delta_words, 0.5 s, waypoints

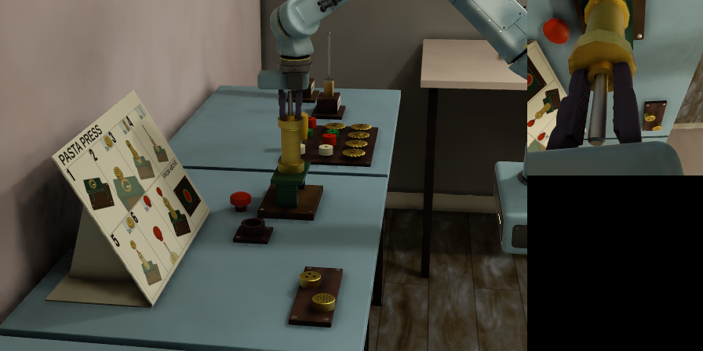R 56 515 1791, 0 100 0, 100 0 -6, 21. Camera 727, -1 34 94, 100 2 0

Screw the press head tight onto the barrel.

R left 1 near 4 cw 26 close 21
